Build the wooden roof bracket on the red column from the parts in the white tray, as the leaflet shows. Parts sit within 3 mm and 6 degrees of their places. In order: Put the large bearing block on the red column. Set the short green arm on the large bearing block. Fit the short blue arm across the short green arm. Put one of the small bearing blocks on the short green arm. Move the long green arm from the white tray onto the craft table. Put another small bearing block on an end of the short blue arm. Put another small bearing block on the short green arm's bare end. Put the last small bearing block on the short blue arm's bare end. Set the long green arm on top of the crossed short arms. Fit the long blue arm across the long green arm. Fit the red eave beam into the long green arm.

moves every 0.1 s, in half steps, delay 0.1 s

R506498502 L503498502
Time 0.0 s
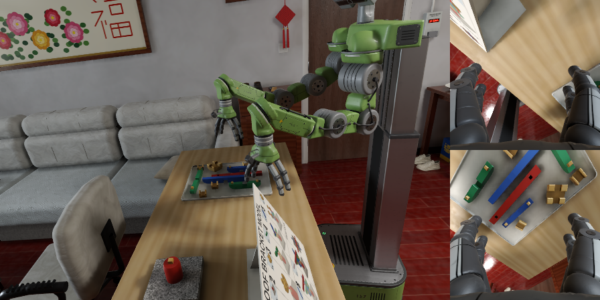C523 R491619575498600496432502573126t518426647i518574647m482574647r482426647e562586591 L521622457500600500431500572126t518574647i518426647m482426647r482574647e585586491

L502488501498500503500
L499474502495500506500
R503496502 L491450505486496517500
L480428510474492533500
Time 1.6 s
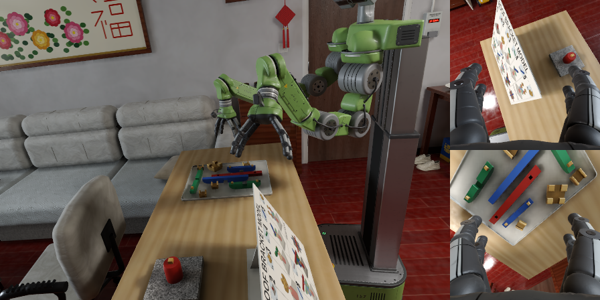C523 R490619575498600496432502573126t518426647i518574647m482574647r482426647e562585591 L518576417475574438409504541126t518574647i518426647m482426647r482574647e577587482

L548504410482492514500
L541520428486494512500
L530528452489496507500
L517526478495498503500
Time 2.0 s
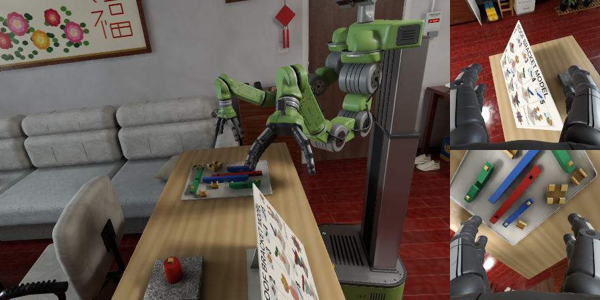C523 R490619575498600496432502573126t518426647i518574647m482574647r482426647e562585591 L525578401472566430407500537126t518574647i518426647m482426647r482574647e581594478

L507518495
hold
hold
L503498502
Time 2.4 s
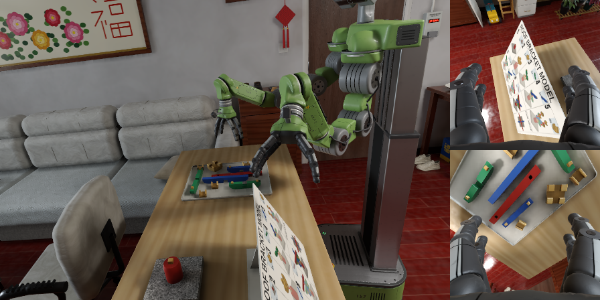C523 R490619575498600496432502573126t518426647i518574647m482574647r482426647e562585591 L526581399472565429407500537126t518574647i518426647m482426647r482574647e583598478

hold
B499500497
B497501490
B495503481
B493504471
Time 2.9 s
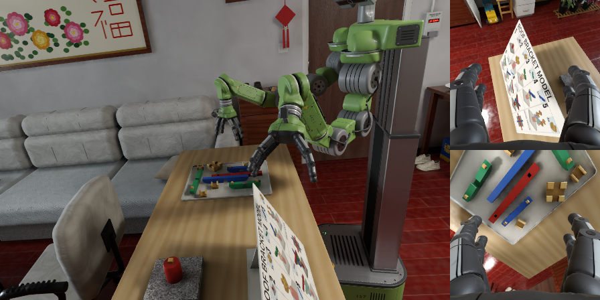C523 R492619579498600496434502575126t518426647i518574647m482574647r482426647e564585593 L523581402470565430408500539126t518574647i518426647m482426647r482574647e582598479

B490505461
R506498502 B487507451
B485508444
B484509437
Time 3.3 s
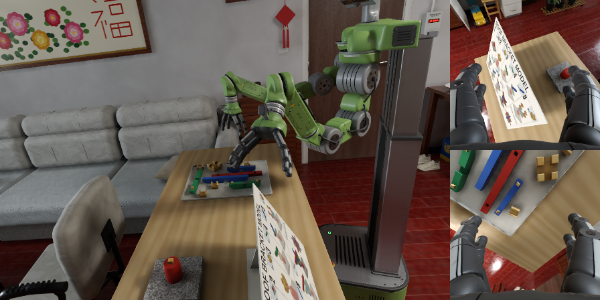C523 R499619593498600497443502582126t518426647i518574647m482574647r482426647e571585598 L510581414463565433413500549126t518574647i518426647m482426647r482574647e578598483

B482510431
B481511425
B480511421
B479512418
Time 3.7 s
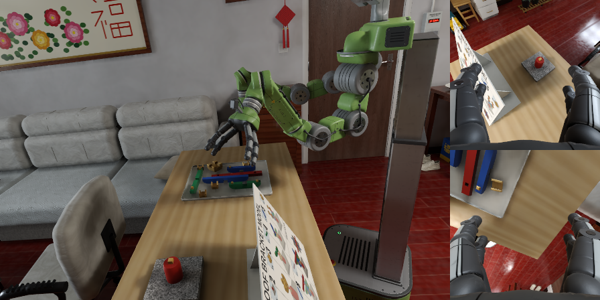C523 R517619617497600497461502592126t518426647i518574647m482574647r482426647e588585606 L491581439450565443425500566126t518574647i518426647m482426647r482574647e572598492

B479513417
B479513416
B479512417
B479511419
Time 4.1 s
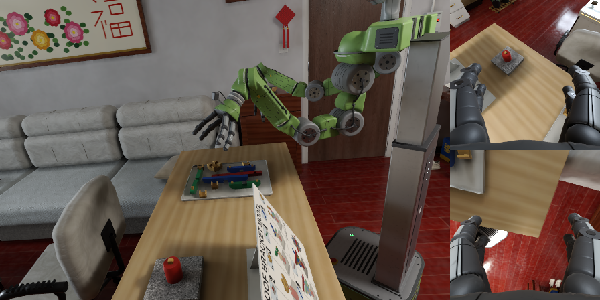C523 R544619639496600498484502599126t518426647i518574647m482574647r482426647e609585612 L476581473437565456443500582126t518574647i518426647m482426647r482574647e567598505

B480511423
B482511427
B483510432
B484509439
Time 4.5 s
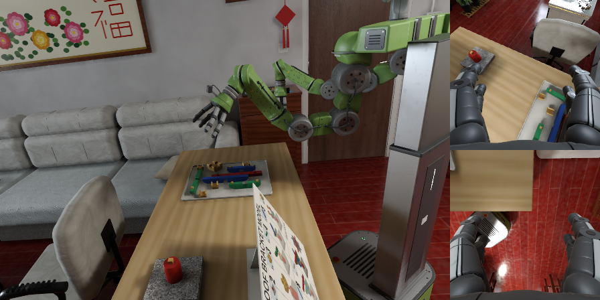C523 R573619654496600499506502600126t518426647i518574647m482574647r482426647e631585613 L469581507429565471463500593126t518574647i518426647m482426647r482574647e565598518

B486507446
B488506454
B491505464
B493504474
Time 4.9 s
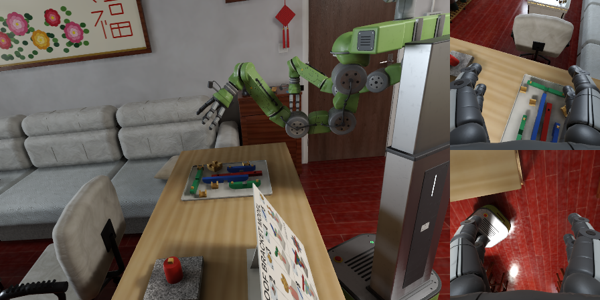C523 R593619660496600499521502598126t518426647i518574647m482574647r482426647e646585610 L469581530426565482477500597126t518574647i518426647m482426647r482574647e566598528

B496502483
B498502491
B500508488
B501518476
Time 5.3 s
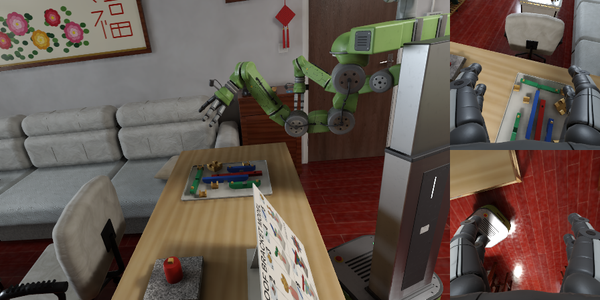C523 R600619661496600499526502597126t518426647i518574647m482574647r482426647e651585609 L470581538425565486482500598126t518574647i518426647m482426647r482574647e566598531

B501526465
L495504496500500500500 B500525468
B500514483
hold
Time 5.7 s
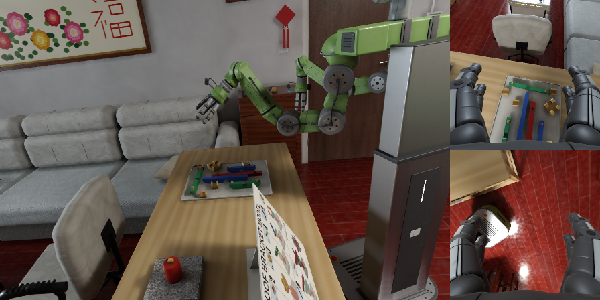C523 R603619663496600500534502594126t518426647i518574647m482574647r482426647e650585607 L462582551424565492490500600126t518574647i518426647m482426647r482574647e559598536

hold
hold
L507494501
hold
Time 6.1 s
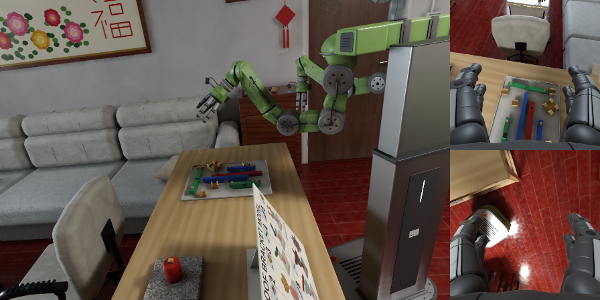C523 R605619664495600500534502594126t518426647i518574647m482574647r482426647e650585607 L465580552423564492490500600126t518574647i518426647m482426647r482574647e559598537

hold
hold
hold
hold
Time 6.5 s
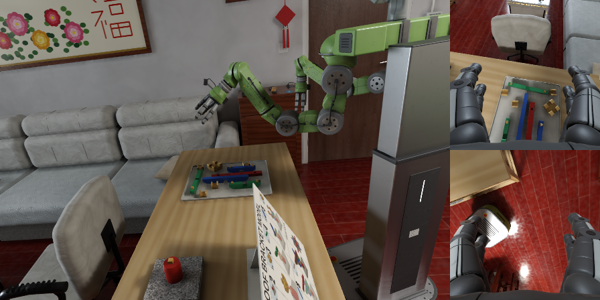C523 R603619663496600500534501594126t518426647i518574647m482574647r482426647e650585607 L462582551424565492490500600126t518574647i518426647m482426647r482574647e559598537

hold
L505512507502496497500t500495500i500505500m500505500r500495500
R501498496 L502532517503492492500t500489500i500511500m500511500r500489500
L503560532507486488500t500489500i500512500m500512500r500488500
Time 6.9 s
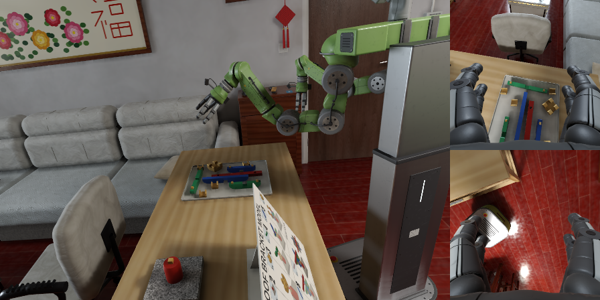C523 R604619663496600500534502594126t518426647i518574647m482574647r482426647e650585607 L464583553425566492489499599125t518570647i518430647m482430647r482570647e559598537

L504582546510478485500t500491500i500511500m500511500r500489500
L507596556509474482500t500494500i500511500m500511500r500489500
L510602559509474482500t500495500i500511500m500511500r500489500
L510602559509472482500t500495500i500511500m500511500r500489500
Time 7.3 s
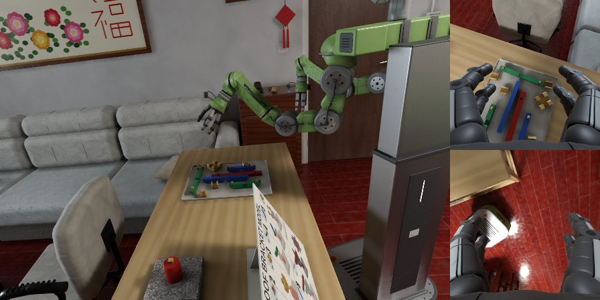C523 R603619663496600500534502594126t518426647i518574647m482574647r482426647e650585607 L464601563435575485473496596098t518558647i518445647m482445647r482555647e559600542

L510602559509472482500t500493500i500509500m500509500r500491500
L508602557513472487500t500492500i500504500m500504500r500496500
L508604557515472494500t500491500i500503500m500503500r500497500
L508604557512472494500t500501500i500505500m500505500r500495500
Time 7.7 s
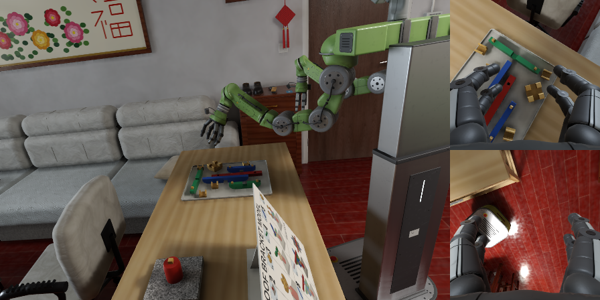C523 R603619663496600500534501594126t518426647i518574647m482574647r482426647e650585606 L466624575448583479453493588080t518549647i518454647m482454647r482546647e558602548

L508600555510474490500t500493500i500519498m500519498r500481498
L507588546505476484500t500498500i500501500m500501500r500499500
L504574537502482481500t500493500i500504500m500504500r500496500
L503548522498490486500t500500499i500491500m500491500r500509500
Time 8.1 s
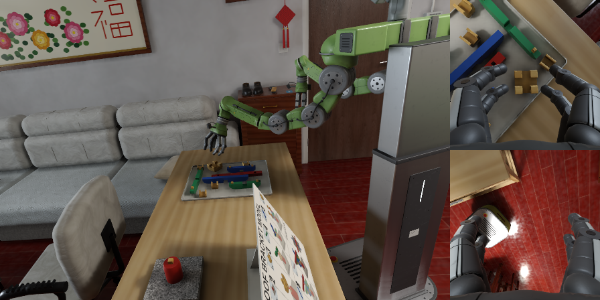C523 R603619663496600500534501594126t518426647i518574647m482574647r482426647e650585606 L467644586460588473436495577066t518544647i518463647m482463647r482537647e554603555

L504530511499494489500i500494500m500494500r500506500
L503510502499498494500t500501500
hold
hold
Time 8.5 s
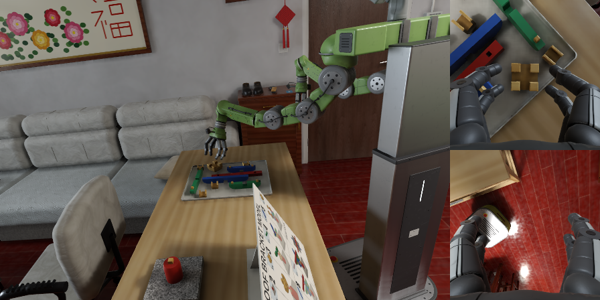C523 R603619663496600500534502594126t518426647i518574647m482574647r482426647e650585606 L467651588468590470433500574071t518544647i518457647m482457647r482543647e549598560

L502498497
hold
R502506497e499506502 L502506497e498508503
R505518497e499518502 L504518498e498518503
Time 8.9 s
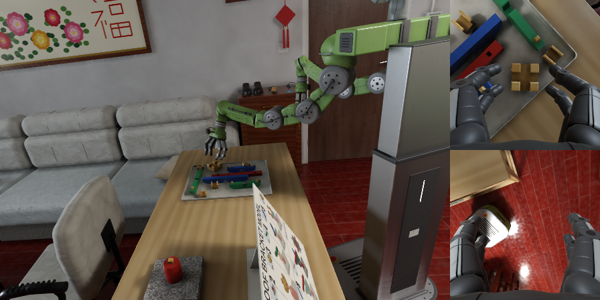C523 R603619663496600500534502594126t518426647i518574647m482574647r482426647e650585606 L467651588467590471433500574071t518544647i518456647m482456647r482543647e549598559

R505524497e499524502 L504524498e498524503
R504514498e499516502 L503514500e498514503
hold
hold
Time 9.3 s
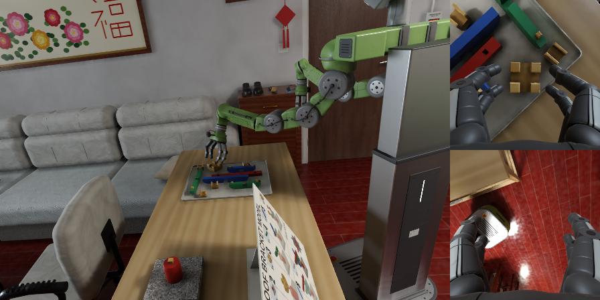C523 R603624664496600500534502594126t518426647i518574647m482574647r482426647e650589607 L467655588467590471433500574071t518544647i518456647m482456647r482544647e550602559

hold
hold
L501500498
L501510498
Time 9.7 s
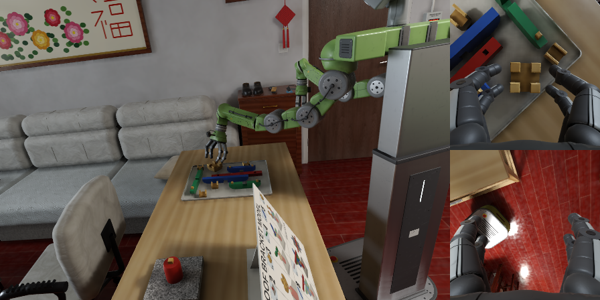C523 R603623663496600500534501594126t518426647i518574647m482574647r482426647e650589607 L467655588467590471433500574071t518544647i518456647m482456647r482544647e550602559

L500522497
L501534496
L502540497
L504532498
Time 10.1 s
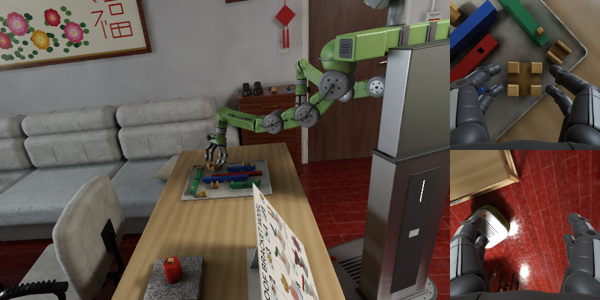C523 R603623663496600500534502594126t518426647i518574647m482574647r482426647e650589607 L467661588467590471433500574071t518544647i518456647m482456647r482544647e549603559

L503518500
hold
hold
hold
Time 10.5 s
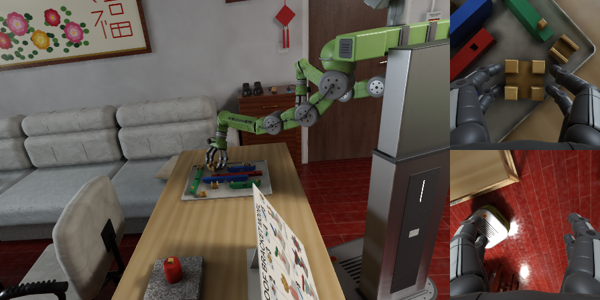C523 R603623663496600500534502594126t518426647i518574647m482574647r482426647e650589607 L467665588467590471433500574071t518544647i518456647m482456647r482544647e549604560

hold
hold
L505496494
hold
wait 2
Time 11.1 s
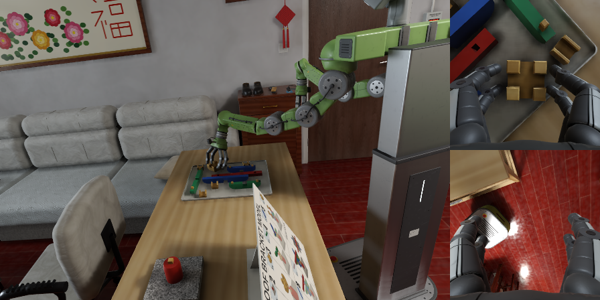C523 R603623663496600500534502594126t518426647i518574647m482574647r482426647e650589607 L467665588467590471433500574071t518544647i518456647m482456647r482544647e550605559

hold
Lt500498500i500502500m500502500r500498500
Lt500495500i500505500m500505500r500495500
L504496498
Lt500495500i500505500m500505500r500495500
Lt500495500i500505500m500505500r500495500
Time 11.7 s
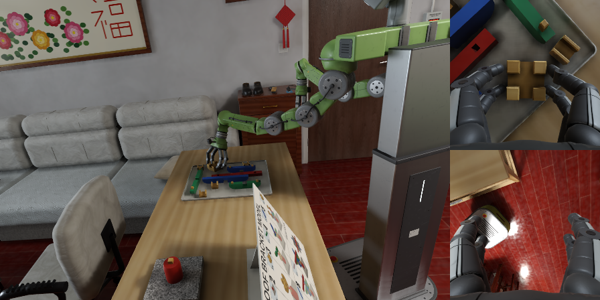C523 R603623663496600500534502594126t518426647i518574647m482574647r482426647e650589607 L467665588467590471433500574063t518539647i518461647m482461647r482539647e550605559

Lt500495500i500505500m500505500r500495500
Lt500499500i500501500m500505500r500495500
Lt500496499i500505499m500505499r500495499
Lt500492498i500512498m500512498r500489498
Lt500487497i500519496m500518496r500482496
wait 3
L503484500
L503470500
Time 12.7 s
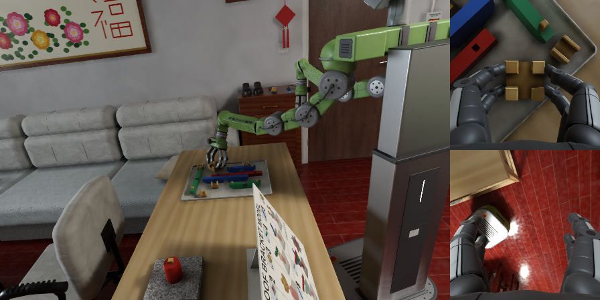C523 R603623663496600500534502594126t518426647i518574647m482574647r482426647e650589607 L467665588467590471433500574055t518535646i518464646m482464646r482535646e550605559

L504444498
L502422497
L501436498
L504476498
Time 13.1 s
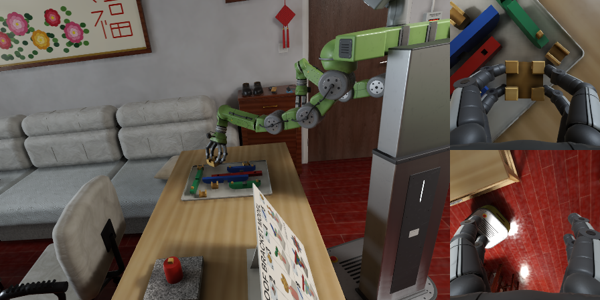C523 R603623663496600500534502594126t518426647i518574647m482574647r482426647e650589607 L467654588467590471433500575055t518535646i518464646m482464646r482535646e550603559

L504508498
L501518498
L501512498
L504504498
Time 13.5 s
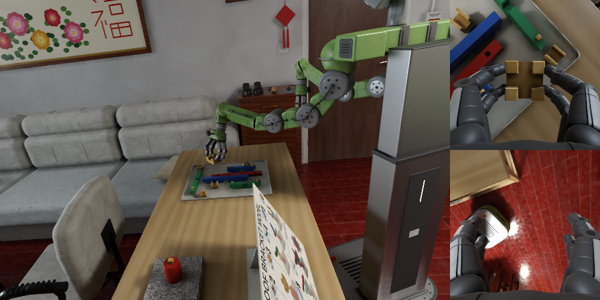C523 R603623663496600500534502594126t518426647i518574647m482574647r482426647e650589607 L467654588467590471433500574055t518535646i518464646m482464646r482535646e549602559

hold
L504496498
hold
hold
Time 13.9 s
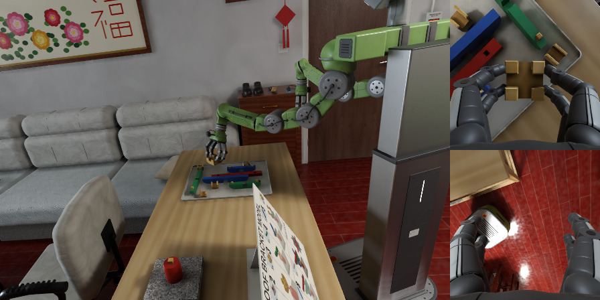C523 R603623663496600500534502594126t518426647i518574647m482574647r482426647e650589607 L467654588467590471433500574055t518535646i518464646m482464646r482535646e550602559

R504494495 L502494497
R504482495e500484500 L502482497e498482503
R505466497e499466502 L504464498e498466503
R505450497e499454502 L504450498e496454505
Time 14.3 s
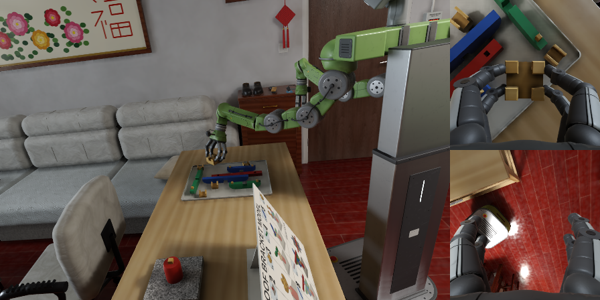C523 R603622663496600500534502594126t518426647i518574647m482574647r482426647e650588607 L467653588467590471433500574055t518535646i518464646m482464646r482535646e550602559

R507450495e499452502 L504450498e496454505
R507454495e500454500 L504454498e496454505
R505468497e500464500 L504466498e498458503
R505484497
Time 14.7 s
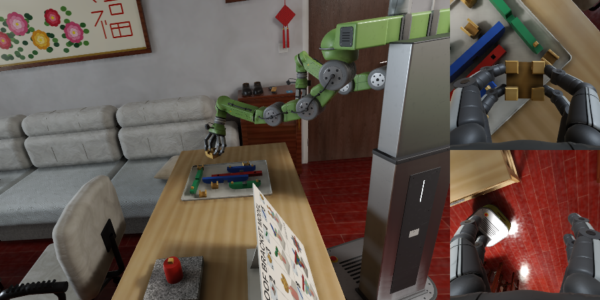C523 R603612663496600500534502594126t518426647i518574647m482574647r482426647e650579607 L467644588467590471433500574055t518535646i518464646m482464646r482535646e549593559

hold
L501498498
R502496497
hold
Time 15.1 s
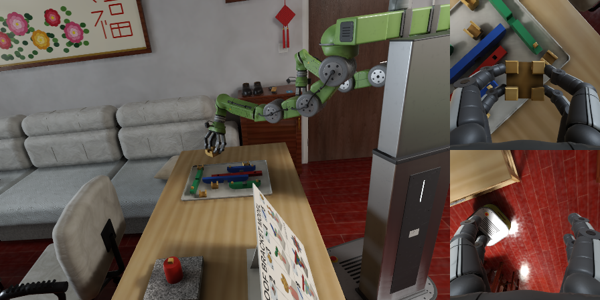C523 R603611663496600500534502594126t518426647i518574647m482574647r482426647e650577607 L467642588467590471433500574055t518535646i518464646m482464646r482535646e550590559

B499500500
B494502498
B484506495
B473510491
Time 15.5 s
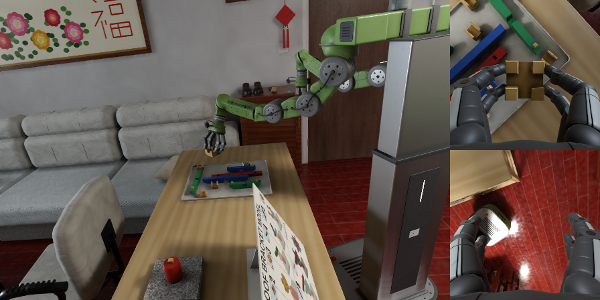C523 R603611663496600500534502594126t518426647i518574647m482574647r482426647e650577606 L467642588467590471433500574055t518535646i518464646m482464646r482535646e550590558

B462513488
B453516485
B446518482
B441520480
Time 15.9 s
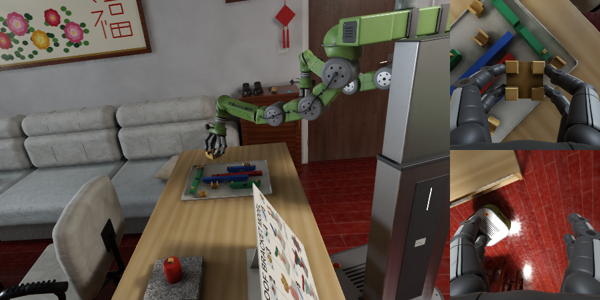C523 R607611649496600500537502593126t518426647i518574647m482574647r482426647e652577590 L468642578466590472436500577055t518535646i518464646m482464646r482535646e550590546

B438522479
B435523479
B436522479
B438521480
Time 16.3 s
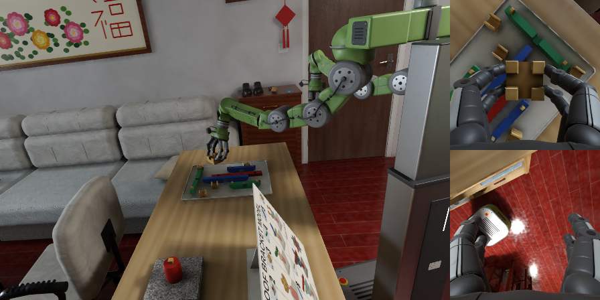C523 R614611624496600500543502590126t518426647i518574647m482574647r482426647e655577563 L471642562465590474441500580055t518535646i518464646m482464646r482535646e550590525

B443520481
B448518482
B456516485
B465512488
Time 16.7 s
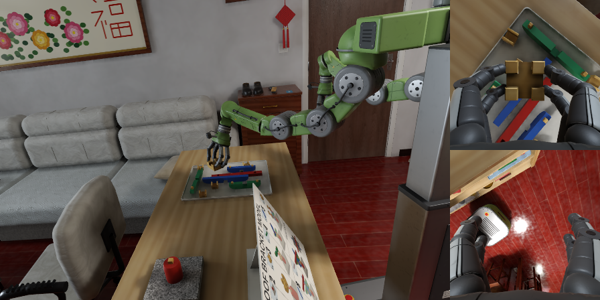C523 R618610600496600501548501588126t518426647i518574647m482574647r482426647e656577537 L472642546463590476445500584055t518535646i518464646m482464646r482535646e549590506

B475509492
B486505495
hold
hold
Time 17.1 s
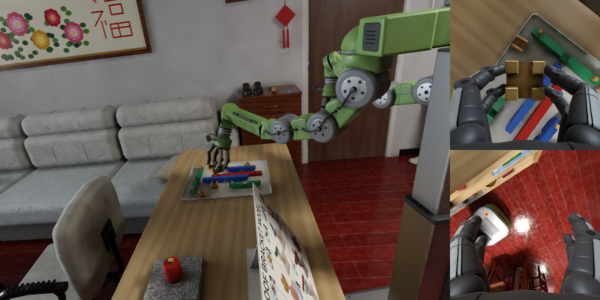C523 R619610589496600501550501587126t518426647i518574647m482574647r482426647e656577525 L472642539463590477447500585055t518535646i518464646m482464646r482535646e548590497

hold
hold
hold
hold
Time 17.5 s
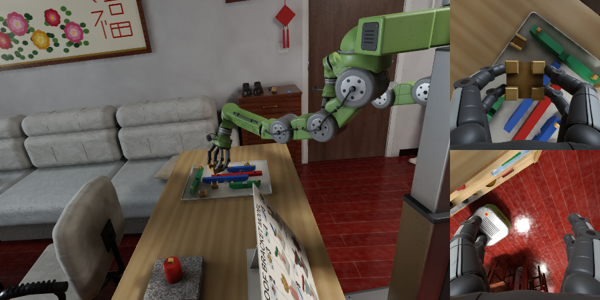C523 R620611590496600500550502586126t518426647i518574647m482574647r482426647e656577525 L472642540463590477448500585055t518535646i518464646m482464646r482535646e548590496

hold
hold
hold
hold
